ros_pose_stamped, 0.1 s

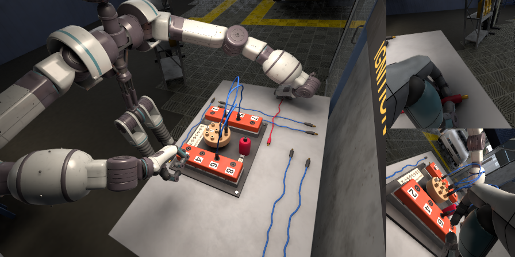R 497 -302 190, 40 22 -89, -3 97 23, 6, tips 24 39 133, 26 77 135, 8 54 93. L 722 513 -1, 2 48 -87, 100 -4 0, 0, tips 25 -44 132, 27 -72 134, 9 -54 81. Base. Camera 800 -596 807, -43 57 -70, 87 48 -14
right_pose: {position: {x: 0.4966, y: -0.3022, z: 0.1901}, orientation: {x: 0.010, y: 0.972, z: 0.117, w: 0.203}}
right_gripper: {position: 0.0061}
right_thumb: {thumb_x: 0.0244, thumb_y: 0.0394, thumb_z: 0.1334}
right_index: {index_x: 0.0263, index_y: 0.0773, index_z: 0.1351}
right_middle: {middle_x: 0.0081, middle_y: 0.0544, middle_z: 0.0932}
left_pose: {position: {x: 0.7217, y: 0.5133, z: -0.0011}, orientation: {x: -0.697, y: -0.672, z: -0.182, w: 0.172}}
left_gripper: {position: 0.0000}
left_thumb: {thumb_x: 0.0248, thumb_y: -0.0437, thumb_z: 0.1320}
left_index: {index_x: 0.0273, index_y: -0.0721, index_z: 0.1342}
left_middle: {middle_x: 0.0086, middle_y: -0.0540, middle_z: 0.0810}
base: {forward: 0.0000, left: 0.0000, turn_left: 0.000}

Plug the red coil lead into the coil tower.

right_pose: {position: {x: 0.4969, y: -0.3019, z: 0.1908}, orientation: {x: 0.010, y: 0.972, z: 0.117, w: 0.203}}
right_gripper: {position: 0.0058}
right_thumb: {thumb_x: 0.0243, thumb_y: 0.0393, thumb_z: 0.1334}
right_index: {index_x: 0.0267, index_y: 0.0774, index_z: 0.1351}
right_middle: {middle_x: 0.0080, middle_y: 0.0544, middle_z: 0.0933}
left_pose: {position: {x: 0.7201, y: 0.5076, z: 0.0265}, orientation: {x: -0.695, y: -0.681, z: -0.164, w: 0.160}}
left_gripper: {position: 0.0003}
left_thumb: {thumb_x: 0.0288, thumb_y: -0.0697, thumb_z: 0.1160}
left_index: {index_x: 0.0323, index_y: -0.0471, index_z: 0.1182}
left_middle: {middle_x: 0.0086, middle_y: -0.0551, middle_z: 0.0794}
